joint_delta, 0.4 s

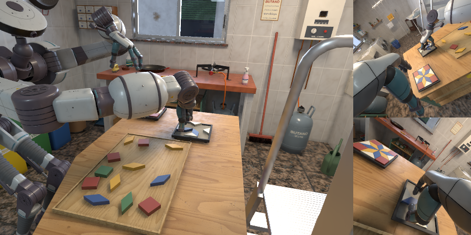R joints 124 21 -83 61 115 -68 -50, 907 34 33, 0 5 -100, 8 100 5, 18, tips 24 31 133, 25 84 135, 9 55 81. L joints 142 66 -68 136 86 -98 68, 551 220 244, 0 0 -100, -100 0 0, 119, tips 22 14 152, 30 -130 154, 6 -130 154. Torso joints 280. Camera 1055 -839 445, -19 90 -38, 97 22 4

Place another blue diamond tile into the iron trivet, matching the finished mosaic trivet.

R522568477580466559629501t500499500i499502500m500499511
